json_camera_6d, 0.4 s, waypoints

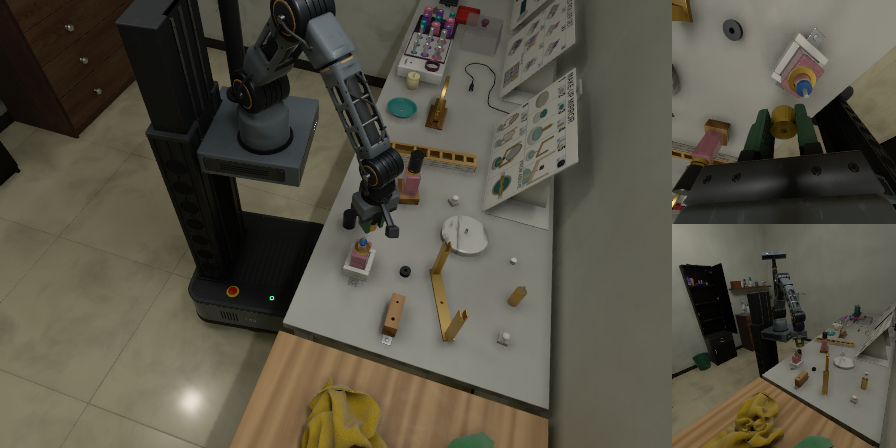R 85 -5 1070, -5 60 80, -88 35 -32, 28. Base. Camera 1777, 5 -60 -80
{"arm": {"position": [0.085, -0.005, 1.070], "rotation": [0.472, 0.720, -0.508, -0.880, 0.353, -0.318], "gripper": 0.028}, "base": [0.000, 0.000, 0.000]}

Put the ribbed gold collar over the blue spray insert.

{"arm": {"position": [0.070, 0.018, 1.049], "rotation": [0.428, 0.732, -0.530, -0.903, 0.316, -0.292], "gripper": 0.000}, "base": [0.000, 0.000, -0.001]}
